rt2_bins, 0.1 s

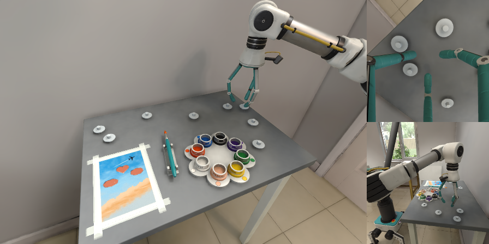R 711 -279 76, -1 1 -100, -35 94 1, 49, tips 0 -31 199, 27 16 199, -27 16 199. Base. Camera 244 174 441, 72 -31 -62, -39 -92 1

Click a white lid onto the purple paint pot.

0 135 118 121 128 128 128 183 128 128 128 128 128 128 128 128 128 128 128 128
